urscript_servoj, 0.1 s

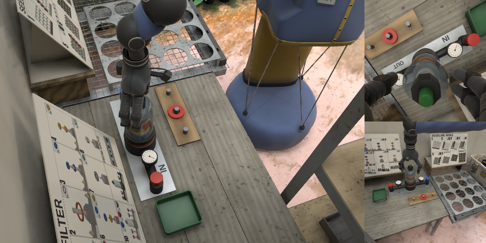R joints -20 134 2 83 -72 43 115, 665 -765 200, 0 0 -100, 96 -27 0, 100, tips 0 -62 176, 15 60 178, -15 60 178. Torso joints 455. Base. Camera 1248 -737 981, -56 9 -82, 7 100 7
servoj([-0.3445, 2.3304, 0.0348, 1.4487, -1.2500, 0.7463, 2.0019])
rq_move(88)
set_thumb([0.000, -0.062, 0.176])
set_index([0.015, 0.060, 0.178])
set_middle([-0.015, 0.060, 0.178])
set_torso([0.455])
set_base([0.000, 0.000, 0.0000])

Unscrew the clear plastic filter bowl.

servoj([-0.3462, 2.3318, 0.0336, 1.4461, -1.2496, 0.7491, 1.9948])
rq_move(108)
set_thumb([0.000, -0.053, 0.176])
set_index([0.015, 0.052, 0.178])
set_middle([-0.015, 0.052, 0.178])
set_base([0.000, 0.000, 0.0002])
